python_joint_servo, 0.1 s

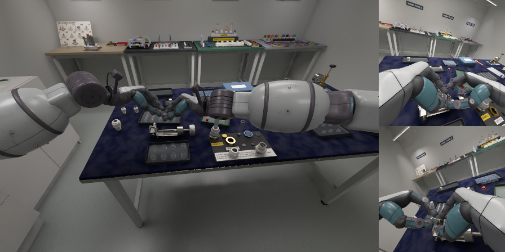R joints 123 43 -100 111 40 -26 120, 766 80 138, -3 82 -57, 100 1 -3, 12, tips 21 34 153, 24 77 154, 9 56 79. L joints 94 57 -57 114 70 -50 69, 762 114 162, -2 -69 -72, -100 0 4, 13, tips 21 -40 153, 30 -72 155, 5 -75 154. Torso joints 305. Base. Head -1 40. Camera 256 -2 504, 76 -2 -65, -2 -100 0
right.servo_j([2.144, 0.744, -1.745, 1.943, 0.705, -0.460, 2.090])
right.gripper.move(0.012)
right.move_thumb(0.021, 0.034, 0.153)
right.move_index(0.024, 0.077, 0.154)
right.move_middle(0.009, 0.056, 0.079)
left.servo_j([1.646, 0.991, -0.986, 1.988, 1.217, -0.875, 1.209])
left.gripper.move(0.013)
left.move_thumb(0.021, -0.040, 0.153)
left.move_index(0.030, -0.072, 0.155)
left.move_middle(0.005, -0.075, 0.154)
torso.move(0.305)
base.move(0.000, 0.000, 0.000)
head.move(-0.023, 0.703)

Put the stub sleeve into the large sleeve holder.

right.gripper.move(0.000)
right.move_thumb(0.025, 0.058, 0.146)
right.move_index(0.026, 0.057, 0.147)
right.move_middle(0.009, 0.056, 0.078)
left.gripper.move(0.000)
left.move_thumb(0.021, -0.045, 0.151)
left.move_index(0.030, -0.069, 0.153)
left.move_middle(0.006, -0.073, 0.153)
head.move(-0.026, 0.704)
